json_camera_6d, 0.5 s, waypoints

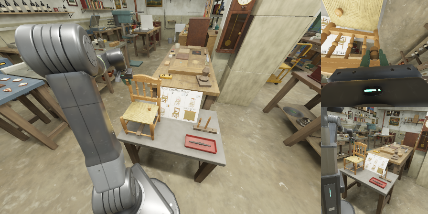R -234 -174 769, -1 39 92, -100 1 -2, 25. Base. Head -43 42. Camera 816, 0 -74 -67
{"arm": {"position": [-0.234, -0.174, 0.769], "rotation": [0.019, 0.920, -0.392, -1.000, 0.013, -0.017], "gripper": 0.025}, "base": [0.000, 0.000, 0.000], "head": [-0.746, 0.734]}

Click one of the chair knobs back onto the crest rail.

{"arm": {"position": [-0.245, -0.265, 0.765], "rotation": [0.019, 0.920, -0.391, -1.000, 0.013, -0.018], "gripper": 0.000}, "base": [0.000, 0.000, 0.000], "head": [-0.746, 0.734]}
